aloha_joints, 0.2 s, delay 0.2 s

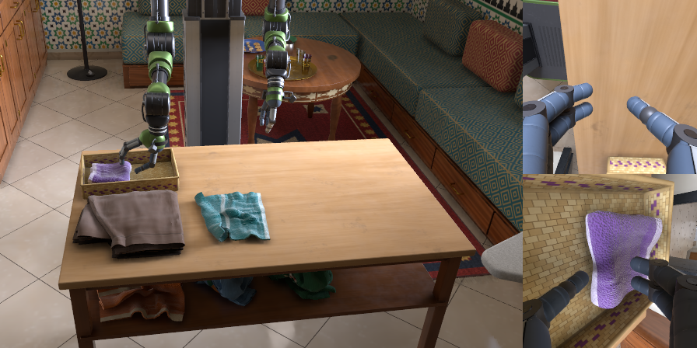R joints 5 10 74 -2 -81 83, 528 -356 61, 6 -67 -74, 1 -74 68, 45, tips 0 -32 145, 12 30 147, -12 30 146. L joints -11 -20 115 1 -54 -166, 401 132 121, 0 -17 -99, 100 -1 0, 36, tips 0 27 145, 12 -27 146, -12 -26 146. Torso joints 744. Base. Camera 2204 -292 1036, -83 19 -52, 19 98 5
[-0.196, -0.345, 2.013, 0.013, -0.951, -2.897, 0.29, 0.000, 0.027, 0.145, 0.012, -0.027, 0.146, -0.012, -0.026, 0.146, 0.084, 0.167, 1.296, -0.039, -1.420, 1.448, 0.36, 0.000, -0.032, 0.145, 0.012, 0.030, 0.147, -0.012, 0.030, 0.146, 0.744, 0.000, 0.000, 0.000]

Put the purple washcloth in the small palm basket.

[-0.196, -0.344, 2.013, 0.013, -0.951, -2.897, 0.29, 0.000, 0.027, 0.145, 0.012, -0.026, 0.146, -0.012, -0.026, 0.147, 0.160, 0.156, 1.472, 0.115, -1.616, 1.375, 0.36, 0.000, -0.031, 0.146, 0.012, 0.031, 0.147, -0.012, 0.030, 0.146, 0.744, 0.000, 0.000, 0.000]
